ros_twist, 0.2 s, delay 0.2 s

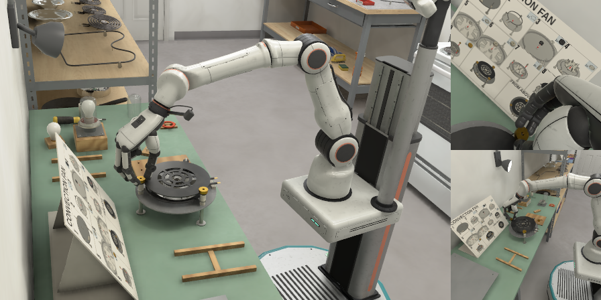R 726 -70 129, -7 5 -100, 100 4 -7, 16, tips 20 48 176, 34 85 177, 9 85 178, -14 59 81, -31 59 73. Base. Camera 1146 1112 919, -44 -76 -48, -88 47 8

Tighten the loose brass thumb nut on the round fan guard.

twist: {linear: {x: -0.001, y: 0.004, z: 0.001}, angular: {x: -0.08, y: 0.00, z: -0.80}}
gripper: {position: 0.000}
thumb: {thumb_x: 0.000, thumb_y: 0.000, thumb_z: 0.000}
index: {index_x: 0.000, index_y: 0.000, index_z: 0.000}
middle: {middle_x: 0.000, middle_y: 0.000, middle_z: 0.000}
ring: {ring_x: 0.000, ring_y: 0.000, ring_z: 0.000}
little: {little_x: 0.000, little_y: 0.000, little_z: 0.000}
cmd_vel: {linear: {x: 0.000, y: 0.000}, angular: {z: 0.00}}
